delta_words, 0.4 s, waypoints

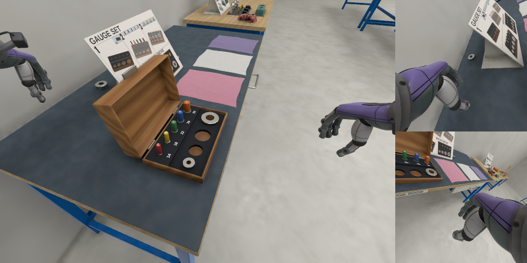R 325 324 280, 0 100 0, -17 0 99, 41, tips 15 19 125, 21 75 125, 4 74 126, -12 75 122. L -432 279 429, 0 100 0, 35 0 -94, 47, tips 15 -16 124, 21 -78 125, 4 -78 125, -12 -78 122. Base. Head 0 46. Camera 1288, 0 72 70, 100 0 0

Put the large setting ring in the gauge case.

R right 0 open 1t500500500m500500500r500500500 L left 105 down 105 away 27 cw 2 open 1t500500500i500500500m500500500r500501500 B500500500 E500500
